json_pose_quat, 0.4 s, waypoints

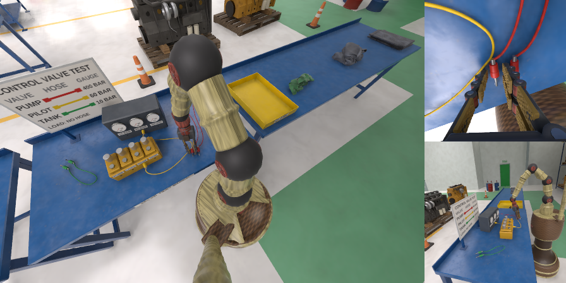R 378 -66 24, -26 12 -96, -65 -76 8, 30. Base. Camera 20 142 823, 33 -37 -87, -74 -67 0
{"arm": {"position": [0.378, -0.066, 0.024], "rotation": [0.012, -0.926, 0.348, 0.143], "gripper": 0.030}, "base": [0.000, 0.000, 0.000]}

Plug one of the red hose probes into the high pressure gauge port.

{"arm": {"position": [0.392, -0.078, 0.021], "rotation": [0.033, -0.864, 0.484, 0.135]}}
